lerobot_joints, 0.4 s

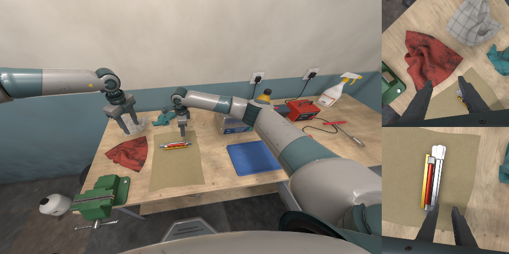R joints 70 16 -81 85 71 -91 -24, 635 -30 972, 0 0 -100, 100 1 0, 29. L joints 103 40 -113 102 -83 74 -62, 611 232 1086, -1 0 -100, 85 -52 -1, 59. Torso joints 856. Base. Head -8 48. Camera 135 -10 1579, 66 -9 -75, -14 -99 0
{"right_j1.pos": 70.5, "right_j2.pos": 16.2, "right_j3.pos": -81.0, "right_j4.pos": 84.5, "right_j5.pos": 71.1, "right_j6.pos": -91.3, "right_j7.pos": -23.8, "right_grip.pos": 23, "left_j1.pos": 103.2, "left_j2.pos": 39.9, "left_j3.pos": -113.3, "left_j4.pos": 102.0, "left_j5.pos": -83.0, "left_j6.pos": 73.9, "left_j7.pos": -62.3, "left_grip.pos": 46, "t1.pos": 856.2, "forward.pos": 0.0, "left.pos": 0.0, "turn_left.pos": 0.0, "pan.pos": -8.0, "tilt.pos": 48.1}

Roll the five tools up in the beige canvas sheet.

{"right_j1.pos": 71.0, "right_j2.pos": 17.1, "right_j3.pos": -80.5, "right_j4.pos": 81.0, "right_j5.pos": 71.5, "right_j6.pos": -90.7, "right_j7.pos": -28.1, "right_grip.pos": 25, "left_j1.pos": 97.3, "left_j2.pos": 31.7, "left_j3.pos": -113.4, "left_j4.pos": 94.2, "left_j5.pos": -85.0, "left_j6.pos": 69.7, "left_j7.pos": -44.5, "left_grip.pos": 33, "t1.pos": 856.2, "forward.pos": -0.1, "left.pos": 0.0, "turn_left.pos": 0.0, "pan.pos": -8.0, "tilt.pos": 48.1}
